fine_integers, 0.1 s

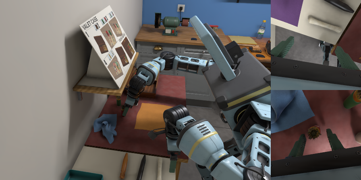R 640 -98 39, 33 -5 -94, -11 -99 1, 55. L 417 322 130, -1 1 -100, 0 -100 -1, 110. Base. Camera 536 939 818, 4 -85 -52, -100 -6 2
64048,-9756,3892,30645,-1668,5231,5489,41695,32171,12998,-31333,-4,107,11000,0,0,0

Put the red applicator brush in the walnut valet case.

65844,-9959,3591,30639,-1667,5297,5489,41689,32164,13001,-31337,-1,107,11000,-2,-15,1
